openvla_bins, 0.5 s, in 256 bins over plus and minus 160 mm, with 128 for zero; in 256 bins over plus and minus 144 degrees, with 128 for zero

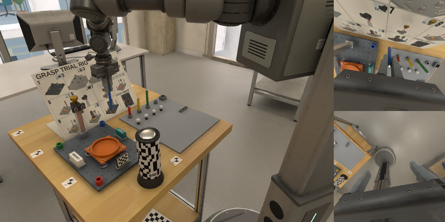R 501 -429 895, 1 85 53, 94 -18 29, 110. L -261 -98 990, 1 85 53, 66 -40 63, 11. Base. Camera 601, -1 -85 -53

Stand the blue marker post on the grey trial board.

128 128 128 128 128 128 255 104 162 93 128 128 128 1 128 128 128
